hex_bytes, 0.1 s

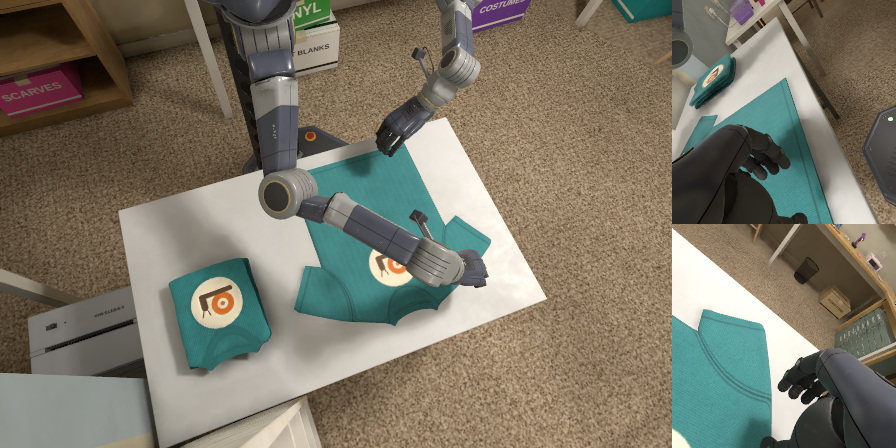R 299 854 233, 2 100 -6, 96 0 29, 49, tips 15 17 125, 21 81 126, 4 81 125, -13 82 121, -27 84 109. L 186 854 592, 0 100 0, 88 0 48, 49, tips 15 -17 124, 21 -80 125, 4 -82 125, -12 -82 121, -27 -84 109. Base. Camera 922, 4 92 38, 100 -4 0

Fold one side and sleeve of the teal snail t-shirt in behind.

7E07FE8167FF7F07DA7607FF80C80280080080080080080080A7EB8008008008007F67CA80E80180586977580080080080080080080080F800800800800800800800800800800
